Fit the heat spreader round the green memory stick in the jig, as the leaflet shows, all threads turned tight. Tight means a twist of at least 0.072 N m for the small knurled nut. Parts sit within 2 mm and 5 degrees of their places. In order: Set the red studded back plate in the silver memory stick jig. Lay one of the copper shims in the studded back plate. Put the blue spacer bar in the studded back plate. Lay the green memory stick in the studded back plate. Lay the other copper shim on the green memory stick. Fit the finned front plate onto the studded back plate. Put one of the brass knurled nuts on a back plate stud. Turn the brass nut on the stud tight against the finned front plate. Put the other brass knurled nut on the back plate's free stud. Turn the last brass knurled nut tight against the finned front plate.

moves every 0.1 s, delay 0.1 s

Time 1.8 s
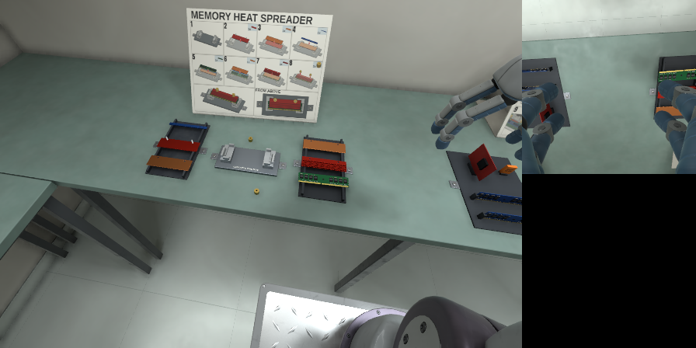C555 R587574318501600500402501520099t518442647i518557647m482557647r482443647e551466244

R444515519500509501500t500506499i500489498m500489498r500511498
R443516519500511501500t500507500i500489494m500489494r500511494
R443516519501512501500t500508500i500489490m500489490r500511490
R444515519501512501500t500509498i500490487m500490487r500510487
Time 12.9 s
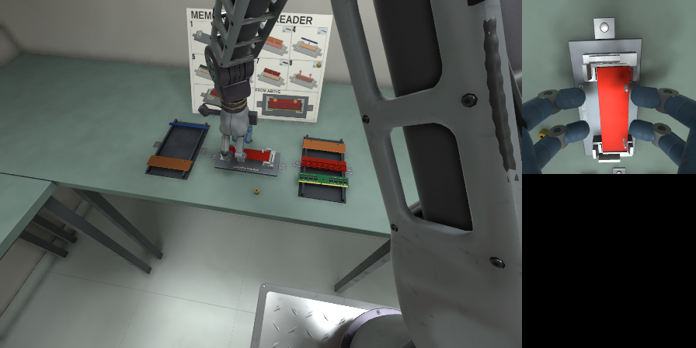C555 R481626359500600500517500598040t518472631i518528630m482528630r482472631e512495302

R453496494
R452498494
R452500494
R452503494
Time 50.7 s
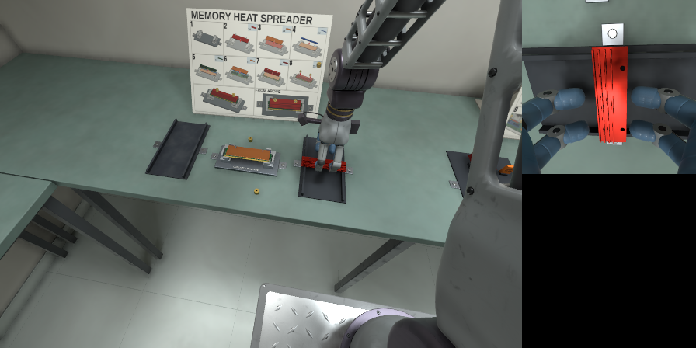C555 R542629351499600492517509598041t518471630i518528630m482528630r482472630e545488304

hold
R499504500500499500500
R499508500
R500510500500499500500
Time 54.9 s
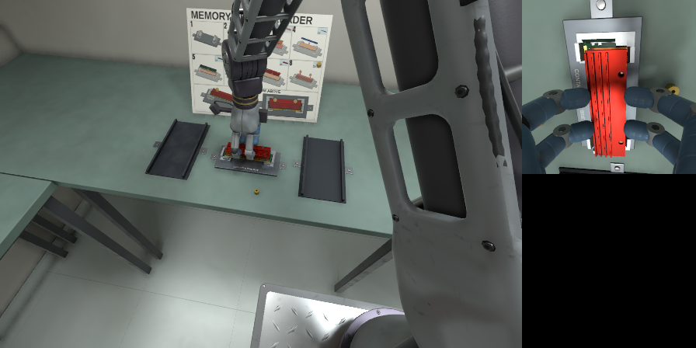C555 R489628360498600491517509598030t518476630i518522630m482522630r482477630e517497306

R500505500
R500505499
R500504499
hold
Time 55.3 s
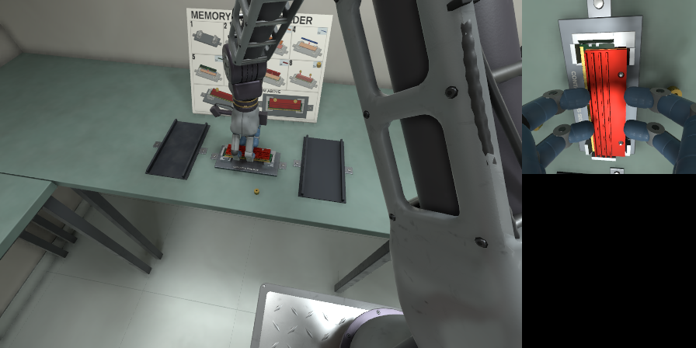C555 R489630360498600491517509598030t518476630i518522630m482522630r482477630e516498307

hold
R500500500
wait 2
Rt500501499i500498499m500498499r500503499
Rt500499500i500499500m500499500r500501500
Ri500501500m500501500r500499500
hold
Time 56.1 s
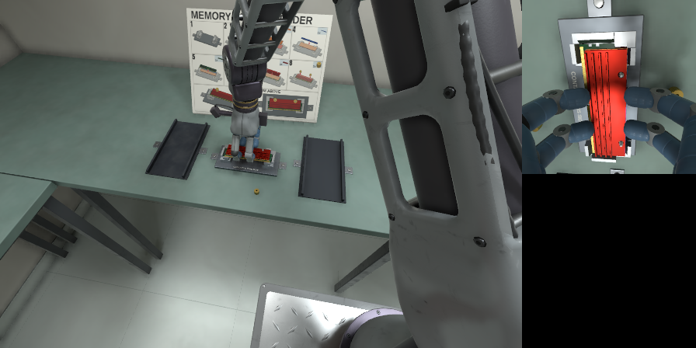C555 R489630360498600491517509598030t518476630i518522630m482522630r482477630e516498308

Rt500498500i500502500m500502500r500498500
Rt500497500i500505500m500505500r500496500
hold
hold
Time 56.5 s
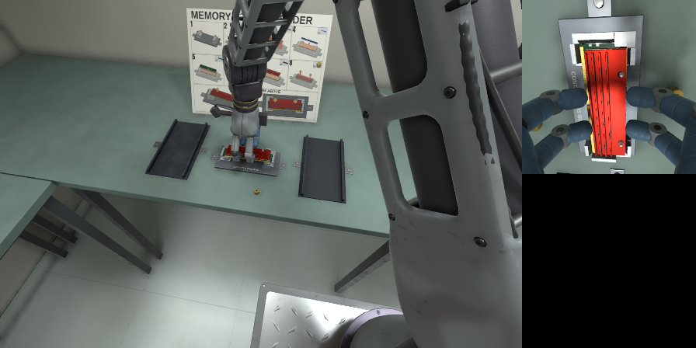C555 R489630360498600491517509598035t518473630i518524630m482525630r482474631e516498308

hold
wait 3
R500497500
R500494500
R501490502500496500500
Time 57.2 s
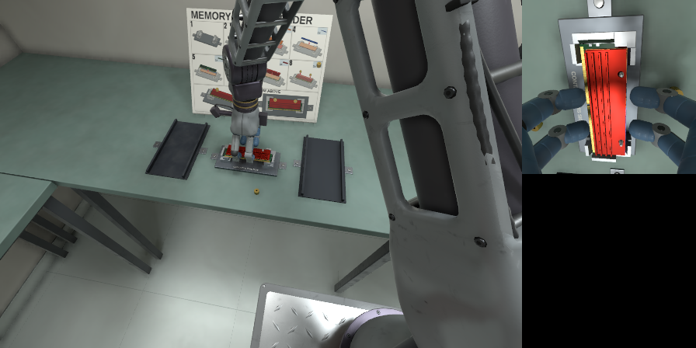C555 R489630360498600491517509598039t518472630i518527630m482527630r482472631e516498307

R502487507501488500500
R503486513502477500500
R503489517502466500500
R503493521502458500500
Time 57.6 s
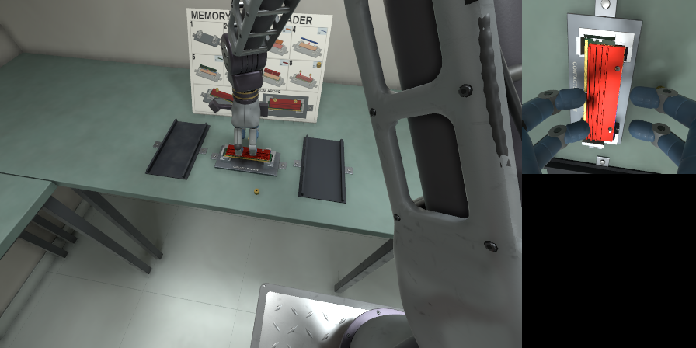C555 R490625363500600492499508600039t518472630i518527630m482527630r482472631e517496306

R502496523502454501500
R502499524502452502500
R501503523502451502500
R500506521502452502500
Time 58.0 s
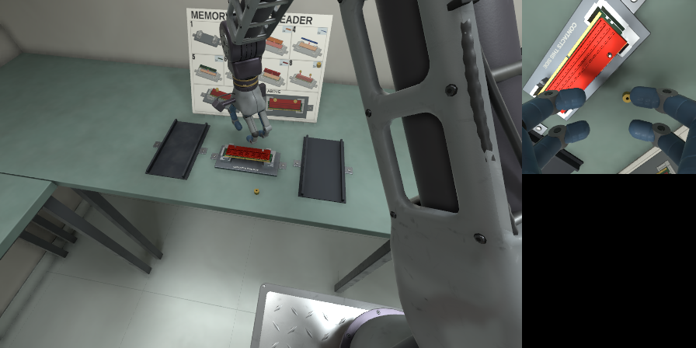C555 R491623374503600496430504571039t518472630i518527630m482527630r482472631e517500310

R500509519502455502500
R500513515502463502500
R499515510501472502500
R499515507500482501500
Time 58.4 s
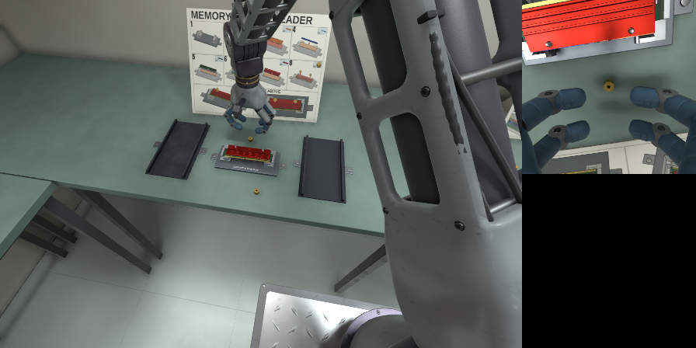C555 R491627381501600500402501518039t518472630i518527630m482527630r482472631e517505315

R500512503500492501500
R500508501500497500500
hold
hold
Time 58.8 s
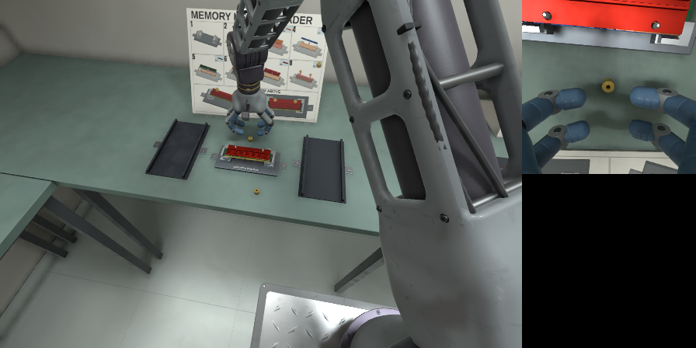C555 R491632383500600500400500505039t518472630i518527630m482527630r482472631e517507316

hold
R500501499t500506500i500497500m500497500r500503500
R500503499t500507500i500495500m500495500r500505500
R500505500500501501500
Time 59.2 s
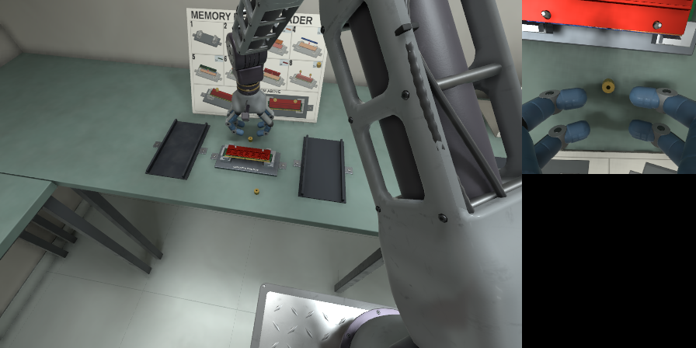C555 R491632383500600500400500505035t518475630i518526630m482526630r482473631e517508316

R500507500i500495500m500495500r500505500
R500507500i500496500m500495500r500505500
R500507500
R500505500t500502500m500498500
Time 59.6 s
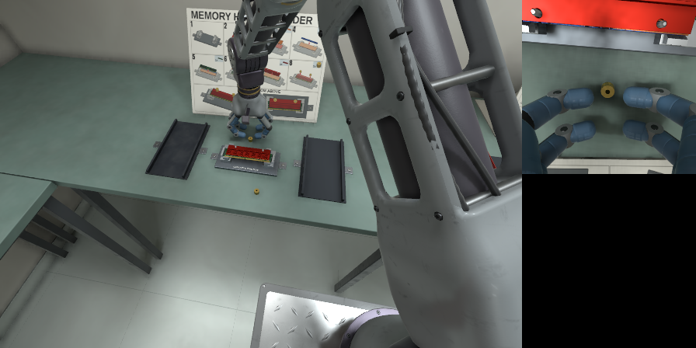C555 R491635383500600500400500506025t518479630i518520630m482520630r482479631e516509317

R500503500t500499500i500497499m500497499r500503499
R500502500i500500501m500500501r500501500
R500501500t500499500i500499500m500499500
Rt500503500i500497499m500497499r500503499
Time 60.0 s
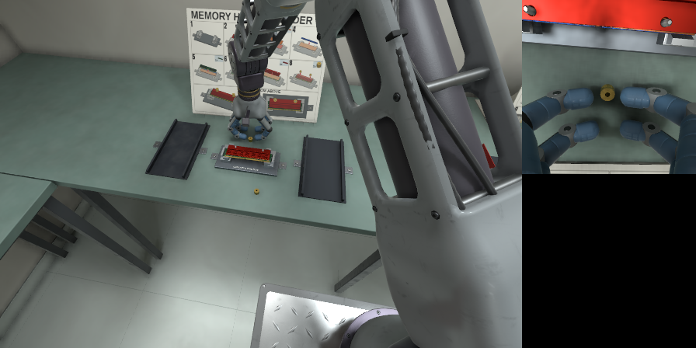C555 R491636383500600500400500506024t518479630i518519630m482518631r482482630e516510318

Rt500502500i500501500m500501500r500499500
Ri500499500m500499500r500501500
Rt500504501i500496501m500496501r500504501
Rt500505501i500496501
Ri500495500m500495500r500505500
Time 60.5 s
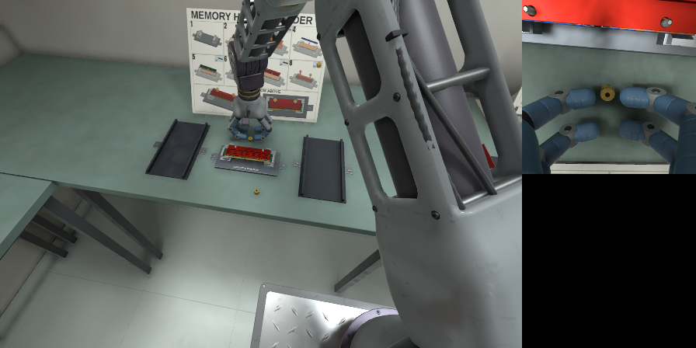C555 R491636383500600500400500506020t518481630i518517630m482517630r482483630e516510318

Rt500504500i500495500m500495500r500505500
Rt500504500i500495500m500495500r500505500
Ri500495500m500495500r500505500
Rt500499500i500499500m500495500r500505500
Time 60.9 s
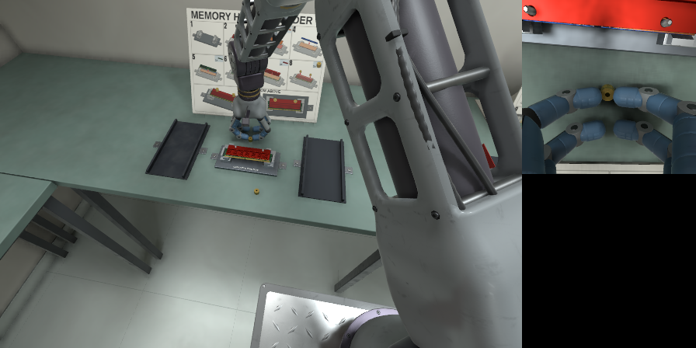C555 R491636383500600500400500506008t518487631i518511631m482510631r482490631e516510318

Ri500500499m500495500r500505500
Rt500502498i500497498m500498499r500502499
Rt500505498i500493497m500495497r500504497
Rt500506498i500492497m500495496r500505496
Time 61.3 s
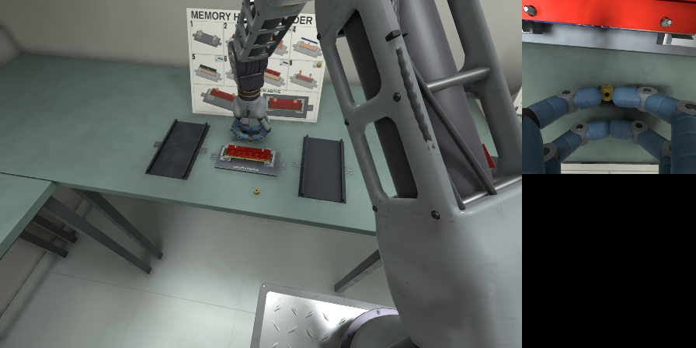C555 R491636383500600500400500506008t518487631i518511631m482507631r482493631e516510318

R500499500t500506497i500491496m500494496r500506496
R500497500t500507497i500490495m500494496r500506496
R500492500500499500500t500507496i500489494m500493496r500507496
R498485499500495500500
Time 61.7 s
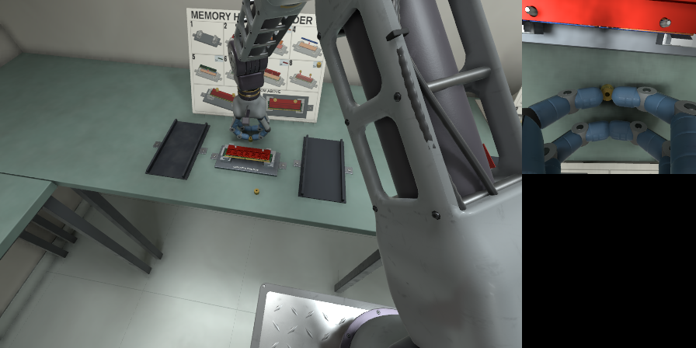C555 R491635383500600500400500506007t518487631i518511631m482506630r482494629e516509317

R496480497500490500500
R492479494500479500500
R488480491500468500500
R485484488500460500500
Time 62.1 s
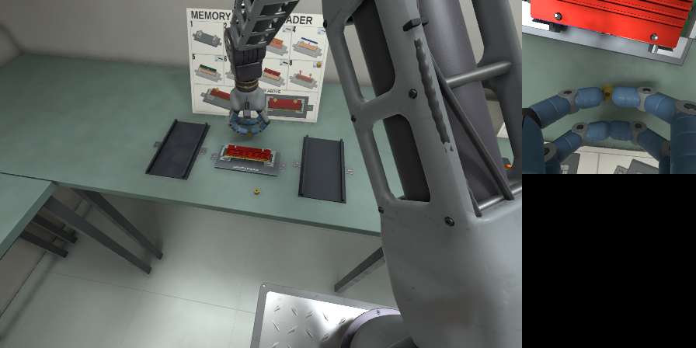C555 R489628381500600500401500488007t518487631i518511631m482506630r482494629e516505314

R485488485500455500500
R485491483500453500500
R485493483500452500500
R486496482500452500500
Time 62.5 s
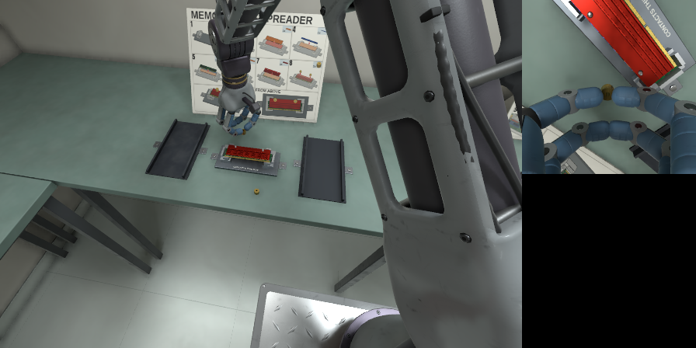C555 R482622374500600500435500424007t518487631i518511631m482506630r482494629e513499307

R487498481500452500500
R489500482500455501500
R491502483500459501500
R494504486500466500500
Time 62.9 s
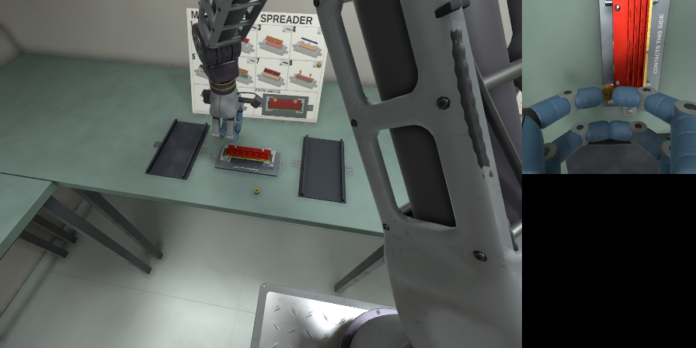C555 R477621367500600500491500400007t518487631i518511631m482506630r482494629e511497304

R496504489500474500500
R498505494500484500500
R499505497500491500500
R499504499
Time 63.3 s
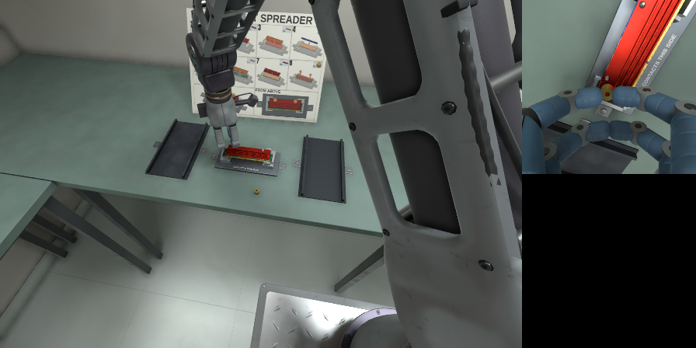C555 R475623362500600500532500405007t518487631i518511631m482506630r482494629e510497302

hold
hold
hold
R503502501
R505504502
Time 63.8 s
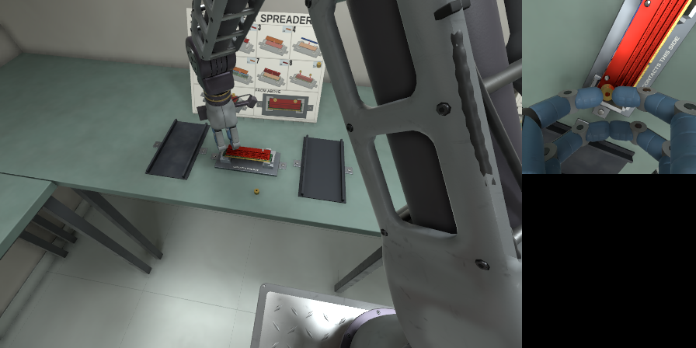C555 R474624362500600500534500406007t518487631i518511631m482506630r482494629e509497303

R504505502
R502505502
R502506501
R501505500
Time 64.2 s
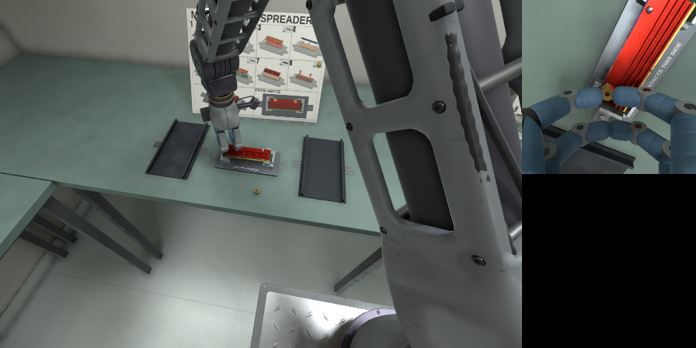C555 R476626363500600500534500406007t518487631i518511631m482506630r482494629e510498304

R500504500
R500503500500501500500
R499501501500508500500
R499501503500518500500
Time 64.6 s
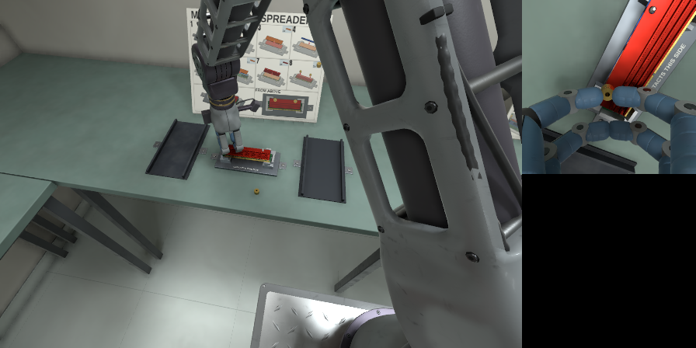C555 R476627363500600500532500405007t518487631i518511631m482506630r482494629e509499305

R499501505500532500500
R500501507500544500500
R501501508500552500500
R503501508500557500500
